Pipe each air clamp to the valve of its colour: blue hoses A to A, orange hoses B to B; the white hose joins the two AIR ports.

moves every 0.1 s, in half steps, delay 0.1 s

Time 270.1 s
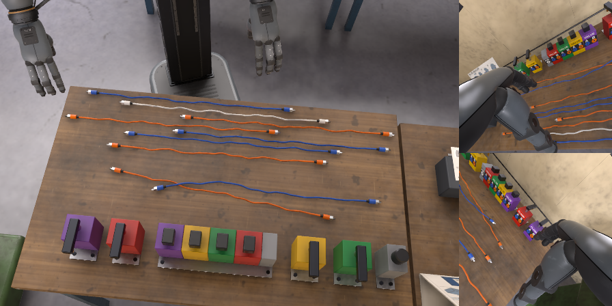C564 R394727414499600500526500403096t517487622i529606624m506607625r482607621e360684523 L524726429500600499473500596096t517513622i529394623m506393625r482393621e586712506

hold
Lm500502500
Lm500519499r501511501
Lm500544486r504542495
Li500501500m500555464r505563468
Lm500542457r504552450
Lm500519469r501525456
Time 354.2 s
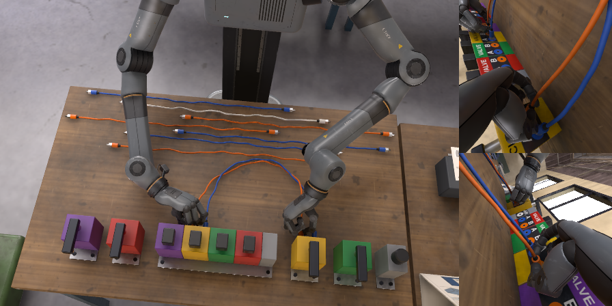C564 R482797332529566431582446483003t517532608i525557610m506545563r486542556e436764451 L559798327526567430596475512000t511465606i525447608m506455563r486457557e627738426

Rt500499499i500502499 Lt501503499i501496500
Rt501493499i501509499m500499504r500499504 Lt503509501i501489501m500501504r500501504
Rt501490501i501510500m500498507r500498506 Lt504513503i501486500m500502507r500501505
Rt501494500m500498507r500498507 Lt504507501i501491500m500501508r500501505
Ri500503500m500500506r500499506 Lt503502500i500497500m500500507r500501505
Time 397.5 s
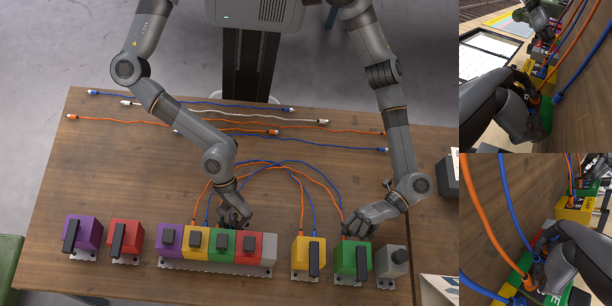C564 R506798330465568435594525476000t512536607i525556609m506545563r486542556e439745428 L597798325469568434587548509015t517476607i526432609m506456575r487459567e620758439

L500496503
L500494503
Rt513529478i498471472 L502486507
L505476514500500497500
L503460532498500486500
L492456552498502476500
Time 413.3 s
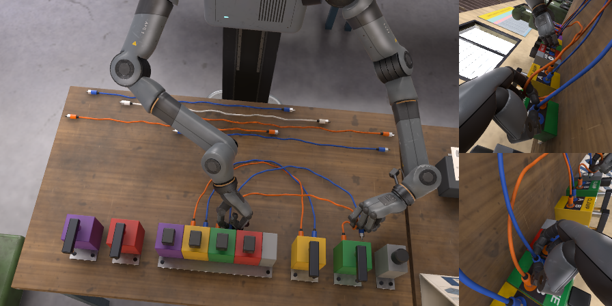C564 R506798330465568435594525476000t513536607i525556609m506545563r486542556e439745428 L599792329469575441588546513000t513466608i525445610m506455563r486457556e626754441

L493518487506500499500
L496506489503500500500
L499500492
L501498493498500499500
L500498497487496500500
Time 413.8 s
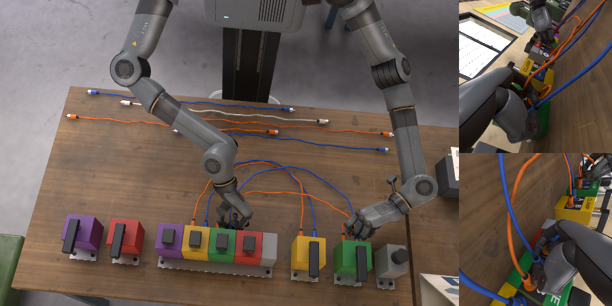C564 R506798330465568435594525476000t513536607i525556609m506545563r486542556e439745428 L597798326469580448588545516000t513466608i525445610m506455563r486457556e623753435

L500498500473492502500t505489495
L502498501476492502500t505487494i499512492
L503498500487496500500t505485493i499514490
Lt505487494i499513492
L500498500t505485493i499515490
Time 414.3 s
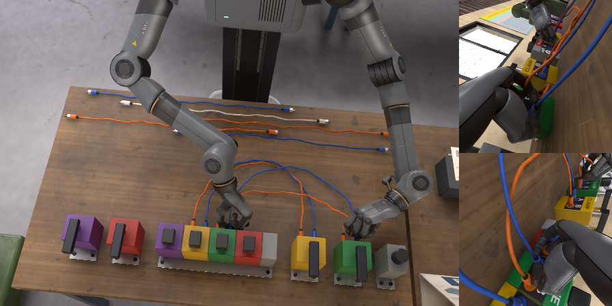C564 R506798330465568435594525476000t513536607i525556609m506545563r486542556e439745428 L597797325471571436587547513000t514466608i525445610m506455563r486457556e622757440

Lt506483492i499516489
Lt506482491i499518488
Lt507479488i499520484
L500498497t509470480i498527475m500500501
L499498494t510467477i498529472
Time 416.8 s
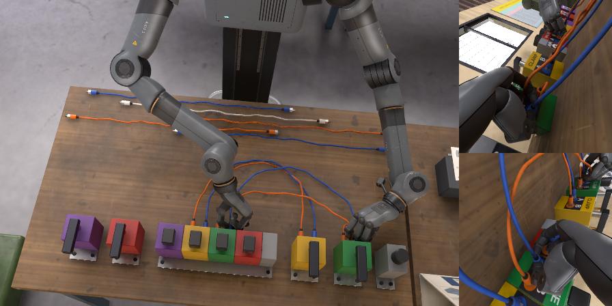C564 R506798330465568435594525475000t513537607i525557610m506545563r486542556e439745428 L596798323471569434582554520000t509463606i525446609m506455563r486457556e619759440

R502500507
L492492491498496499500
L490496487498490499500
L492496494498492499500e488512506
L496496502e495508509
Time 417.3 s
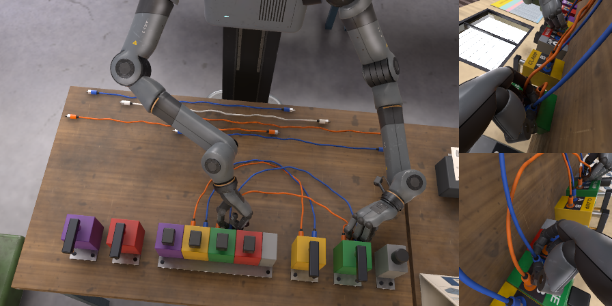C564 R506797330465568435594525475000t513537607i525557610m506545563r486542556e439745428 L596799323475569432581553524000t509463606i525446609m506455563r486457556e619760442

R505500506 L497496508
R502500507 L495496509
R504500508 L495496509
R502500507
Lt515470478i498529474
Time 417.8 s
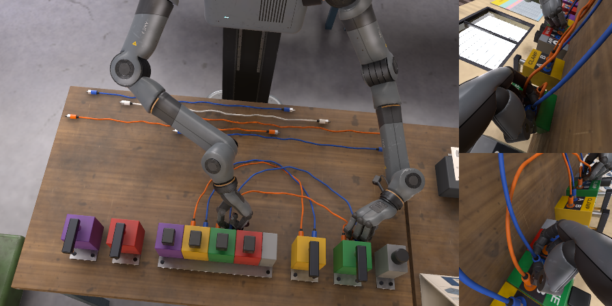C564 R506798330465568435594525475000t514536607i525557609m506545563r486542556e439745428 L596799323475569432581553525000t508463606i525447609m506455563r486457556e619762444

hold
Rt512525484i499472475 L497496508499502502500
Rt506511494i499486491 Lt514475485i498523481m500500502r500501502
Rt500499500i500500501 Lt510491495i500505493m500500506r500501505
Ri500501500 Lt509509501i501488499m500503508r500504507
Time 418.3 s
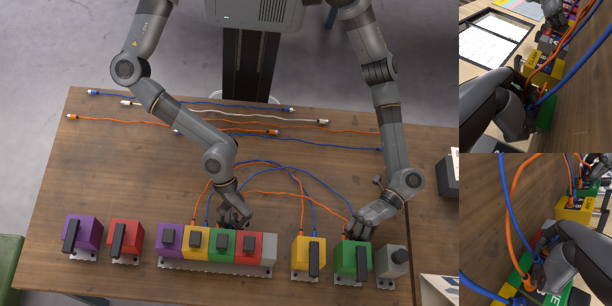C564 R507798330465568435594525476000t513535607i525556610m506545563r486542556e439745428 L597799323475569432580554525000t507463607i524447609m506455564r487458557e619762444

Rt500499499i500502500 Lt508514502i501484499m500501508r500502507
Rt501499499i500502499 L498498506t507516503i502486500m500499507r500500506
R500500503t501497499i500504499r500500501 Lt504509500i501489500m500498506r500499503
Rt503491500i501510499m500499505r500499505 L496498499t502502499i501492501
R498500499t504488501m500500506r500497506 Li500494501m500500503
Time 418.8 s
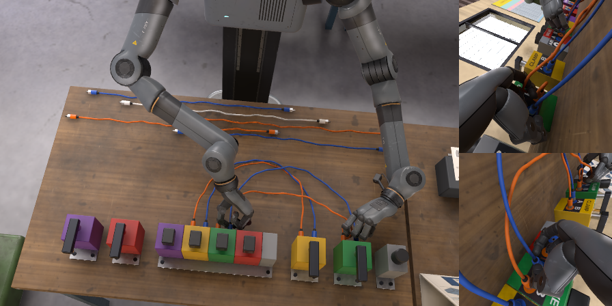C564 R507798331466568435594525476005t513531607i525561609m506545564r486542557e439745428 L597798325475568432580554524018t518478608i526431607m506456576r487459566e619762445

Rt503493501m500500506r500498507 Lt499498500m500500501
Rm500500506r500499505 Li500496502
R497500500t501501500m500499505r500500504 L494502498t500499500m500500499
Rt501501500m500499504 Li500498502m500500498
Li500498503
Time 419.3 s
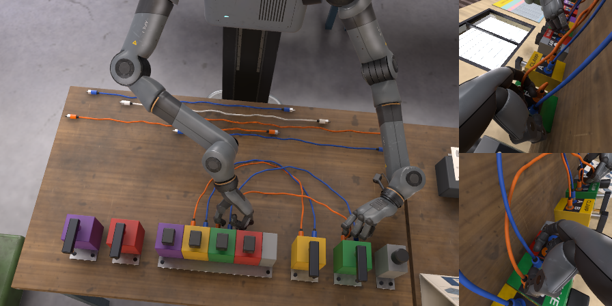C564 R507797331466568435594525476016t517523608i526569609m506544573r487540565e439745428 L597798325474568432580554524017t517476608i526429608m506456577r487460566e619762445

Rr500500501 Li500499503
Lm500501499
hold
R500500497 L498504496i500499502
R501498498 L500502497
R504492505 L503496502
R503482515 L507486511
R497470543498506499500 L520472536500494497500i500499500
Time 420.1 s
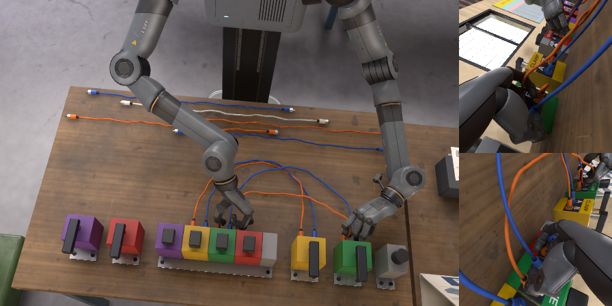C564 R507797331465568435594525476015t518524608i526569609m506544575r487540567e438745428 L596797325474568432580554524015t517475607i526431610m506456575r487460566e619762445

R484460573497514498500 L532462563498486496500
R472462592492530494500 L535464578496472492500i500501499
R464472596489546491500 L535470583493458489500i500502499
R457482591486554489500 L532480583493452489500i500502499
R454488588486556489500 L532484583496450492500
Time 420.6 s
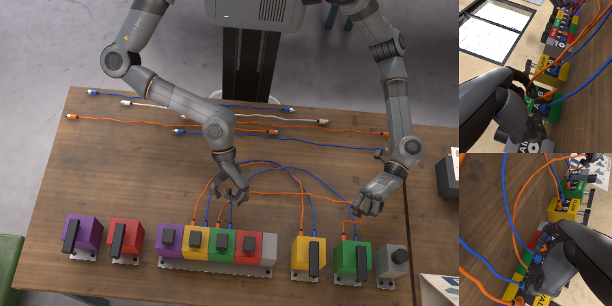C564 R503789348458567439590520461015t518524608i526569609m506544575r487540567e430751439 L604790338489568428578551536016t517475607i526430610m506457575r487460566e628762469

R454492588486556489500e495542565 L535488583499448492500i500501499
R454494591485558491500e502538562 L535490585501448493500
R454496591485556491500 L531492587501450496500i500503498
R454500591485556491500 L534496587505450496500
R452504592485558491500 L537500589508448496500i499508497e529428528
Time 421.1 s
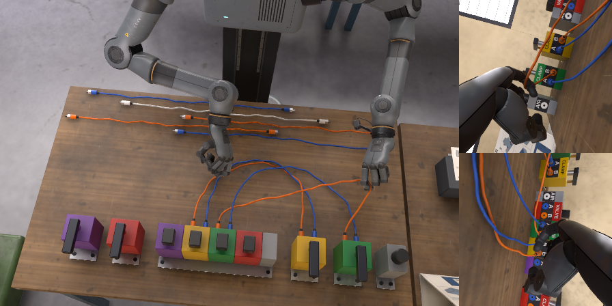C564 R489786375437566458556501417015t518524608i526569609m506544575r487540567e428762458 L615787362532567433555545571018t517475607i526426610m506457575r487460566e641743492

R454504596485558491500 L541500598508446496500i499512496e502470540
R458506599485556491500 L541504603508448499500i499510497e488496549
R456514592485554491500 L535518588514450498500i500501501e483512535
R450532580487556490500e536530597 L527532566520452498500i500498502e481530518
R448544574489556489500e558534621 L519544553524454496500
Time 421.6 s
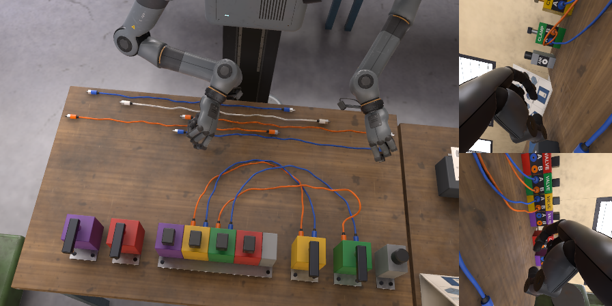C564 R476788400430569483509484402015t518524608i526569609m506544575r487540567e431769475 L626789389560571463515535592013t517476608i526435607m506457575r487460566e643733501

R462544559491544493500e556524604 L514544541518466496500
R481538538494524498500e541510568 L509540525510482497500i500499500
R494528518497510500500e525504537 L504528511504492498500
L502512501
hold
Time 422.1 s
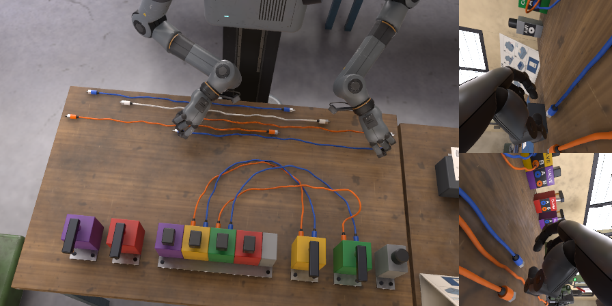C564 R468798414431573500476477406015t518524608i526569609m506544575r487540567e442773498 L629798399568572488492523597015t517475607i526432609m506457575r487460566e639742501

hold
R501518496500502500500t500501500i500498500 L503518500502498501500t500498500i500502500
R500536490t500505500i500495500 L506536499502496501500t500495500i500505500
R500542490500502500500 L504540498
R501536496i500495500 L503532500i500505500
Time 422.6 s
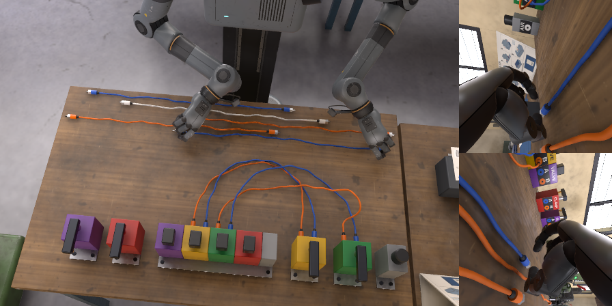C564 R468802413431573501475477406013t518525608i526567609m506544575r487540567e443774498 L630803398568573490490522597012t518474608i526434609m506457575r487460566e638744500

R501522498i500495500 L500520503i500505500
Ri500495500 Lt500499500i500505500
Rt502501501i500495500 L500506500t501499501i500505500
R498508499t502502501i500495500 Lt501499501i500505500
Rt502504500i499495500 Lt501498500i500505500
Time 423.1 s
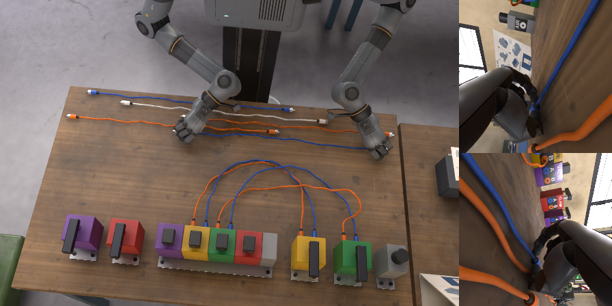C564 R468807412431573501475477406006t515529607i525560609m506544575r487540567e444774497 L630806399568573490490523597004t517469607i525440609m506457575r487460566e637746500

Ri499495500 L499506502t501499500i500505500
R500502500502500501500t502505500i499495500 L493496499t501495498i499506497m500500499r500500499
R498492499t502500500i500499500 L480486497t502488494i499511492m500500497r500500497
R493476489502494501500t503508497i500493496m500500499r500500499 L450470489501506498500t503482491i499515489
R484462478500486500500t504515493i499486491m500500497r500500497 L424462481502514497500t502487494i499511492m500500497r500500497e496520472
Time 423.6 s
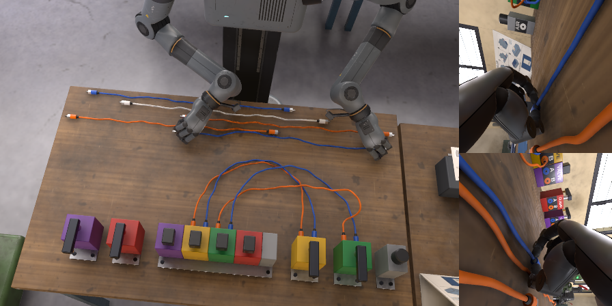C564 R468806412431573501474478406002t515531608i525556610m506544575r487540567e444775497 L629806398568573490490522597001t517468607i525444609m506457574r487459566e636746500

R473460469500476500500t503516493i499486491 L403462475505522494500t502492497i499508495m500500497r500500497e495526458
R464464462500470500500t502510496i499490495m500500497r500500497 L394468471506530492500t502494498i499506496m500500497e491530453
R459470458498468499500i499490494m500500497r500500497 L388474468506532492500m500500497r500500497e486536449
R456474458497466500500t503512495i499489493m500500497r500500497 L388478468505534494500t502492497i499508495m500500497
R456478458499466502500t503514493i499487491m500500497r500500497 L389480467506534495500t502494498i499507496m500500497r500499497
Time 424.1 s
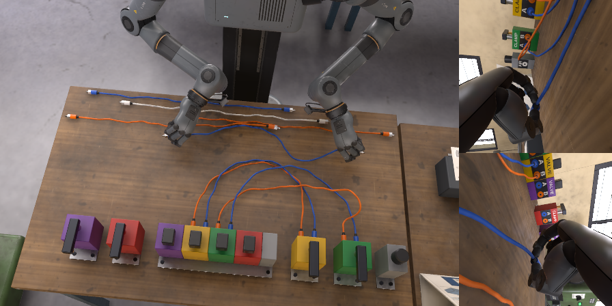C564 R461796402433573487496478403001t516532608i525556610m506544571r487540563e432769496 L602796391569569479512518598001t516467607i525443609m506456569r487459561e634754489

R456480458500466500500t504515492i499485490m500500497r500500497e427438499 L388482468508534493500t502492497i499508495m500500497
R455482457498466499500t505517492i499484489m500500497 L389486467508534493500t502490496i499510493m500500497r500499498
R453484456498466499500t506518491i499482487m500500497r500501498 L387488466505534494500t503489495i499512492m500499498r500499498
R454488459500468500500m500500497 L390488465505534494500t503487494i499513491e458530430
R454488459500468500500m500501498r500501499 L390488465506534495500t504485493i499515490m500499499r500499499e456524426
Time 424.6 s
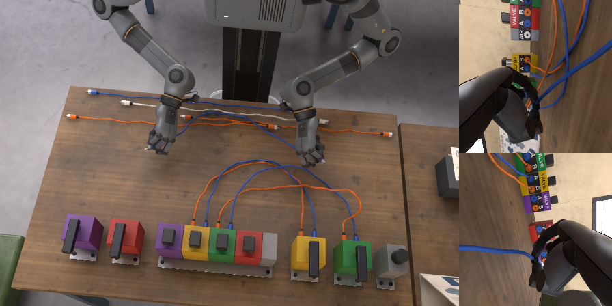C564 R449791390440572466526478406000t515533607i525556610m506544566r487540559e413752497 L572792381564567462543510590001t516467607i525443609m506456564r487458557e625765473

R455488457498466499500r500501499 L390490465506534495500i499515489e451520429
R456490456498466499500 L389492464506534495500t505483492i499517488e447516431
R454490454500466500500 L387492463506534495500e444510429
R454492454500466500500r500501499 L390492462506532495500e443504430
R456492456498466499500 L391492464506534495500
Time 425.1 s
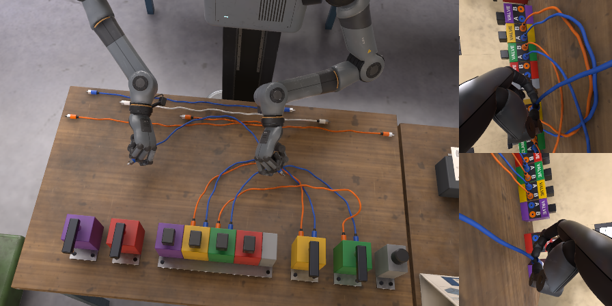C564 R437788378453572449554478419000t515534607i525556610m506545564r487542557e402734495 L541789371554565447569502572001t516467607i525443609m506455563r486457556e611770453

R454492454498466499500 L390492462506534495500
R454492454500466500500 L389494460506534495500
R454494454500466500500 L389496460506534495500
R457496454500466500500 L389496460506534495500
R458496452498466499500 L392496457506534495500
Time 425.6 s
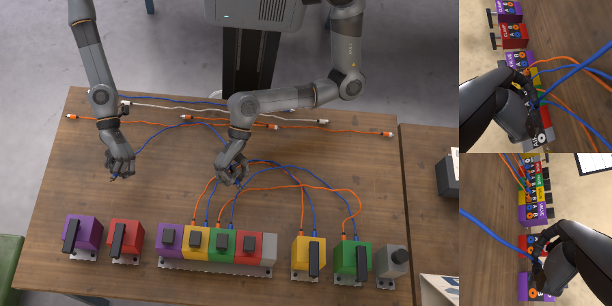C564 R426786366469572438575478437000t515534607i525556610m506545564r486543556e400728489 L513787361542566437586494550001t516466607i525443609m506455563r486457556e593768435

R460496451498466499500 L393496455506534495500
R461498452501468498500 L394498453506534495500e437444431
R464500449501468498500 L395500449506534495500e437430428
R468502447500468500500 L405502444506530495500e429432445
R479504458500478500500 L434504451506520499500
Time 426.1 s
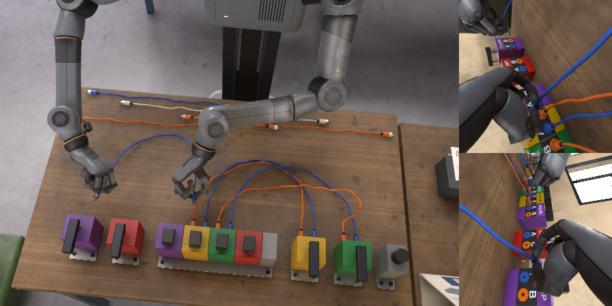C564 R416786353490572432590478463000t515534607i525556610m506545564r486543556e401729473 L483786349526567430597485521001t516466607i525443609m506455563r486457556e574755417

R490502474 L464504465
R499500492t506513494i499485490m500501499 L491502483502502501500
Rt505509497i499489493r500501499
Rt505508497i499491493 L502498501t504487495i499515491
Lt503491497i499511494m500500499
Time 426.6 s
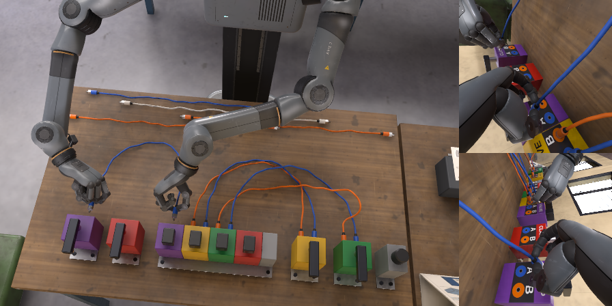C564 R412786345499572431594477475001t515533607i525556610m506545563r486543556e403731463 L470787340519568430598482508001t516466607i525443609m506455563r486457556e565748413

Lt503493497i499510494
R497500500
L501500498
hold
hold
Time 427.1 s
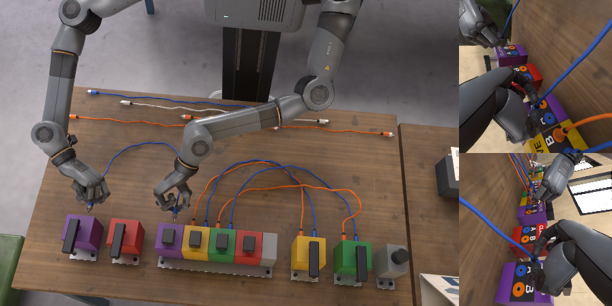C564 R412786345499572431594477474001t517533608i525556609m506546563r486544555e403731464 L470787340518569430598483508001t516467607i525443609m506455563r486457556e565748413

L500500500
hold
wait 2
R503510500506496499500 L504510501502502501500
R503522500513494500500 L508522499504502501500
R504534498517494501500 L512532497508502499500
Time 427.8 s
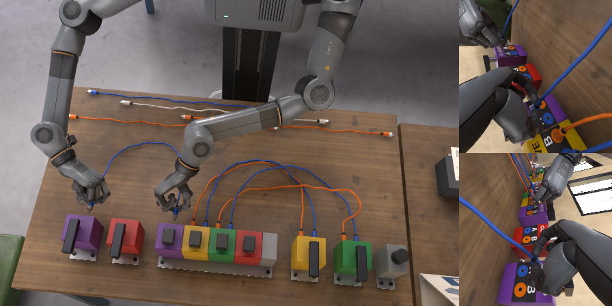C564 R412788345500574433594478475001t517533608i525556609m506546563r486544555e404731463 L471789340517569430598483508001t516467607i525443609m506455563r486457556e565748413

R504538498518494499500 L515536494508502499500
R505534491516494499500 L516534489506502499500
R504526485510496500500 L512524484503500500500
R501514486 L504514485503500500500
R497504490 L499504489
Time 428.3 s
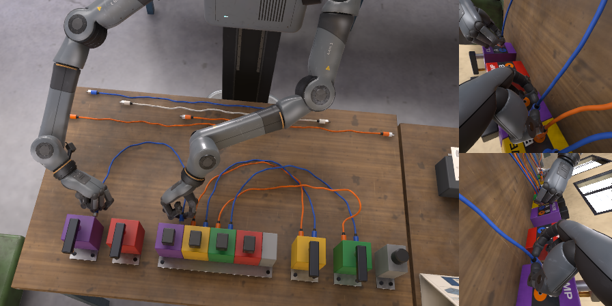C564 R413797343503582443595481477001t517533608i525556609m506546563r486544555e408733453 L474797337517573434598482506001t516467607i525443609m506455563r486457556e566749413

R497498490 L497498490
R499500492497500500500 L499498492
R501500496484500501500 L501500493494502501500
R500500497472500501500t502511495i499489493r500499501 L501500496489504501500t502490497i499511493m500500501
R500500497479500501500t501510496i499490494 L504500495t502488496i499512492
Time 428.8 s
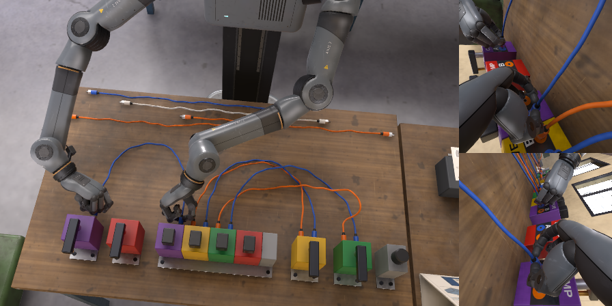C564 R412797341503578437595479479002t517532608i525556609m506546563r486544555e410735451 L473797335516571432598482505002t517468607i525444609m506455563r486457556e564748413

Lt502486495i499514491
Rt502512495i499488493 Lt503484493i499515489
Rt503514494i499487492m500499500 Lt503483492i499517488
Rt504518491i499483488m500499501 L501500496t504478489i498520484
R501500496t505527484i498476480r500500501 L499500494t506470481i498527476r500500501
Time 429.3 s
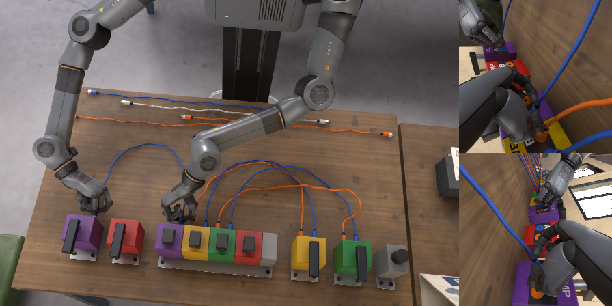C564 R412797341502574432596478480002t517532608i525556609m506545563r486543556e409737454 L473797335515570430598483504001t517467607i525444609m506455563r486457556e565749414

R502502491t507532478i498472474 L499500492500498500500t507469480i498528474
R501502486498500499500 L498500486t507468479i498528473
R504500482t508532478i498471473r500500499 L498502483
R504500482500500500500 L498502483r500500499
hold
